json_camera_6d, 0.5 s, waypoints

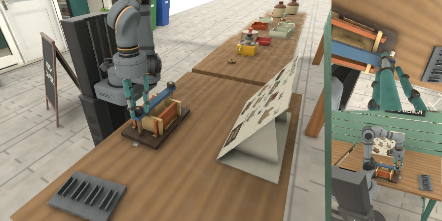R -100 -5 734, 5 83 56, 53 45 -72, 45. Base. Camera 546, -4 -83 -56
{"arm": {"position": [-0.100, -0.005, 0.734], "rotation": [0.845, -0.332, 0.419, 0.532, 0.449, -0.718], "gripper": 0.045}, "base": [0.000, 0.000, 0.000]}

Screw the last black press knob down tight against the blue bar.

{"arm": {"position": [-0.100, -0.005, 0.734], "rotation": [0.844, -0.332, 0.421, 0.534, 0.448, -0.717], "gripper": 0.022}, "base": [0.000, 0.000, 0.000]}
